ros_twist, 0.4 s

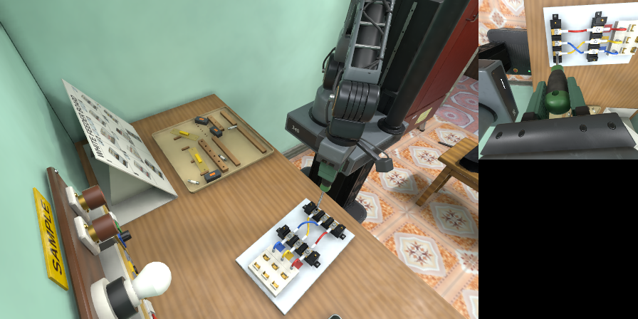R 370 231 1011, 1 2 -100, 97 24 2, 31. Base. Camera 796 447 1484, -41 -56 -72, -81 58 0

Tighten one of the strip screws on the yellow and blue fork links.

twist: {linear: {x: -0.004, y: 0.003, z: 0.000}, angular: {x: -0.01, y: 0.00, z: -2.15}}
gripper: {position: 0.022}
cmd_vel: {linear: {x: 0.000, y: 0.000}, angular: {z: 0.000}}
